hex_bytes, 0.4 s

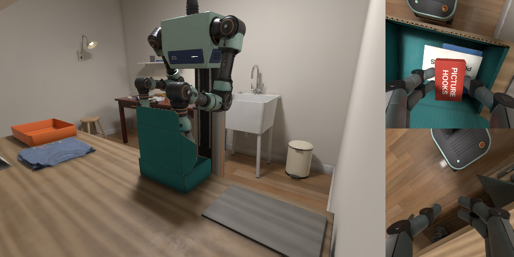R -290 330 1216, 0 100 0, 39 0 -92, 26, tips 0 -22 145, 12 21 147, -12 21 147. L -52 324 747, 0 100 0, 88 0 -47, 39, tips 0 28 145, 12 -29 146, -12 -28 147. Base. Camera 1230, -1 29 96, 100 2 0

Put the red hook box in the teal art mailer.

800800800800800800CB880080080080080080080080080078C801A507FF806821CD9800800800800800800800800800800800800
